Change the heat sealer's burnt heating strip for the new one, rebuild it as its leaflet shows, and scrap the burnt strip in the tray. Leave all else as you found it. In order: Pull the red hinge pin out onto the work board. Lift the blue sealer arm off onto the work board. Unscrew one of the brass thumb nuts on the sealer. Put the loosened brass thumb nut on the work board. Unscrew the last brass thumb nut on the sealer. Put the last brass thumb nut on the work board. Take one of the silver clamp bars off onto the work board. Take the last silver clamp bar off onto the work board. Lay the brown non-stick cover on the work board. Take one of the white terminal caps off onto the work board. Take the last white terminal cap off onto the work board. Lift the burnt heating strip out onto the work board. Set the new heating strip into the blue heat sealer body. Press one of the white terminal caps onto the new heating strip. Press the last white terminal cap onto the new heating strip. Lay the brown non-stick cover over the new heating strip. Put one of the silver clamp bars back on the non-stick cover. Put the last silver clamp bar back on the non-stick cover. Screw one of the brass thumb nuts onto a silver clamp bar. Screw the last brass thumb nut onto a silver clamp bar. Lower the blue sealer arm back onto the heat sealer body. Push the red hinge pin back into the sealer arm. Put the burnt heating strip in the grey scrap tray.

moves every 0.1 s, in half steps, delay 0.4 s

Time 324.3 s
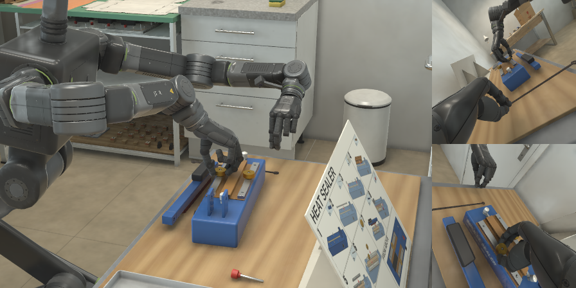C523 R500664602499600500599501510020t512530624i524565625m506565625r490540564l479539557e436600531 L538671656487593465531538587000t513458624i523453625m506447625r490458560l478459554e486641725

R499496498498552501500t511517495l500500498
R499496503500522500500t512516495i498493498m500495498r500500497l500501498
hold
Rt514516495r499501498l500501498
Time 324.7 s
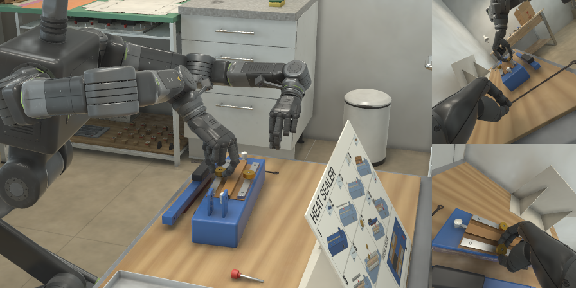C523 R500664602501600500581500442018t509531623i525563625m506564625r491540561l479540555e449597544 L538671656487593464531538587000t513458624i523453625m506447625r490458560l478459554e486640725

hold
hold
R501496502t511511497i498494498m499496498
Rt503503500i499498500m500499500
Rt500499500i500501500m500501500
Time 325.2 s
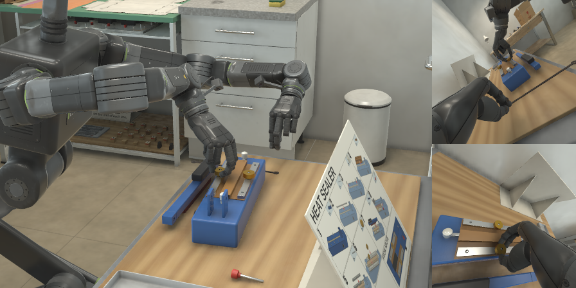C523 R500664602501600500572499430017t509531623i524564625m506563624r490540557l479541552e453596549 L538671656487593465531538587000t513458624i523453625m506447625r490458560l478459554e486640725

R501492502
R499476503t501500500i500501500m500501500
R498460504t501499500i500502500m500502500
R495460503500498500500t502495500i500505500m500505500r500500501l500500501
R492474502498496501500t504494500r500499504l501498503
R489488502498492501500t505495500l500498505
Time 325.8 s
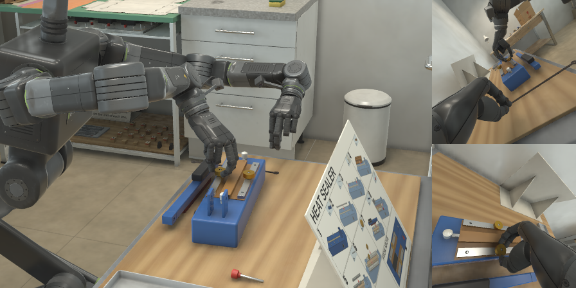C523 R501663602501600500571499430021t508529624i524565625m506565625r490541557l479541551e453596549 L538671656487593464531538587000t513458624i523453625m506447625r490458560l478459554e486640725

R489496504500492500500t504498501m500502501r500500506l500499503
R487498505499490498500t503499501i500501501r500500505l500500502e495494496
R483498507499490498500r500501503l501500502e495490499
R472498512498480497500r500500502
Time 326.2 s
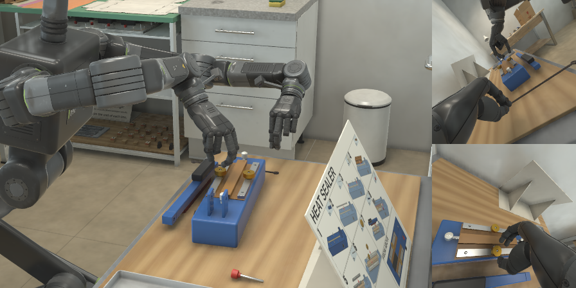C523 R500657603501600499573499431030t511524624i524569625m506569625r490540559l479540553e451593549 L538671656487593464531538587000t513458624i523453625m506447625r490458560l478459554e486640725

R461500516497472495500r500500502l500500502
R458502515497470495500l500500502
R464502514498474497500
R465510516498474497500
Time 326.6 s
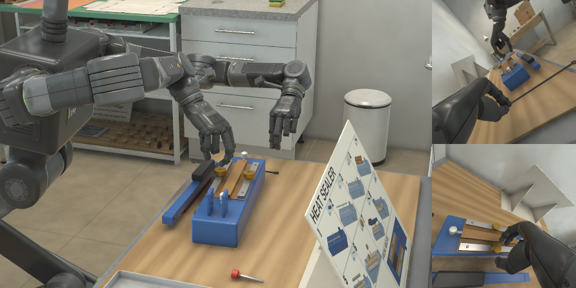C523 R498657604501600499577498436033t514523625i524571626m506571626r490540564l479539557e450592548 L538671656487593464531538587000t513458624i523453625m506447625r490458560l478459554e486641725

R462520518497472495500
R466528513498476497500
R477528509499484498500
R489534504499492498500
